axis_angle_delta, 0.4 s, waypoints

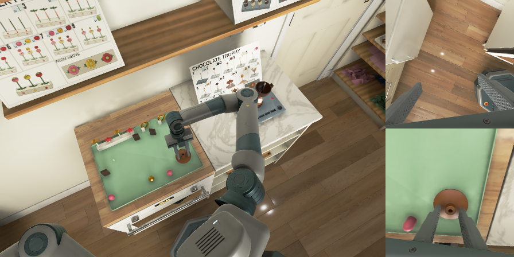R 407 -330 904, -21 16 -97, -62 -79 0, 42. L 560 554 1071, 0 0 -100, 0 -100 0, 128. Base. Camera 119 8 2063, 25 -38 -89, -85 -52 -2

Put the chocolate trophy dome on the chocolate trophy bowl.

right position: 0.0 0.0 0.0; rotation: 0.92 -0.40 0.02 0.1; gripper: 2.8
left position: 0.0 0.0 0.0; rotation: -0.55 -0.83 0.01 0.1
base: 0.0 0.0 0.0
